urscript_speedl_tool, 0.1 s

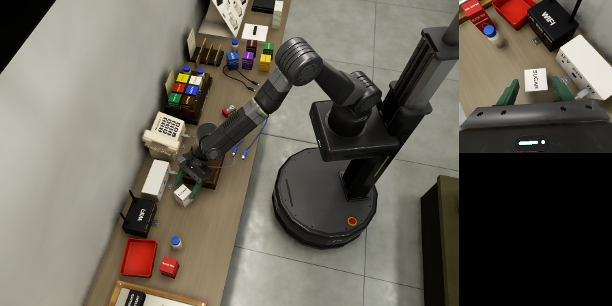R -156 1176 579, -40 81 -43, -73 0 69, 66. Base. Camera 1253, 0 85 53, 100 0 0

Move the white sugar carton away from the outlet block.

speedl(in_tool([-0.011, 0.003, 0.078, 0.00, 0.00, 0.00]), a=5)
rq_move(102)
set_base([0.000, 0.000, 0.00])
